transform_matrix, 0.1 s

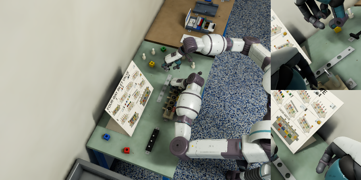R 739 -299 133, 1 -1 -100, 93 36 1, 13, tips 24 35 133, 26 81 136, 8 55 93. L 657 -178 65, 8 0 -100, -99 7 -8, 0, tips 24 -44 133, 28 -69 135, 9 -55 79. Base. Camera 334 975 1772, 28 -50 -82, -91 -40 -7
right matrix: -0.361 0.932 0.011 0.739 0.932 0.362 -0.012 -0.299 -0.015 0.006 -1.000 0.133; gripper: 0.013; thumb: 0.024 0.035 0.133; index: 0.026 0.081 0.136; middle: 0.008 0.055 0.093
left matrix: -0.074 -0.994 0.076 0.657 -0.997 0.074 0.003 -0.178 -0.008 -0.075 -0.997 0.065; gripper: 0.000; thumb: 0.024 -0.044 0.133; index: 0.028 -0.069 0.135; middle: 0.009 -0.055 0.079
base: 0.000 0.000 0.000

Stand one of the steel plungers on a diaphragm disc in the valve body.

right matrix: -0.362 0.932 0.011 0.739 0.932 0.362 -0.012 -0.299 -0.015 0.006 -1.000 0.133; index: 0.025 0.081 0.136; middle: 0.008 0.055 0.092
left matrix: -0.074 -0.994 0.077 0.657 -0.997 0.074 -0.005 -0.179 -0.001 -0.077 -0.997 0.061; thumb: 0.024 -0.049 0.131; index: 0.028 -0.064 0.133
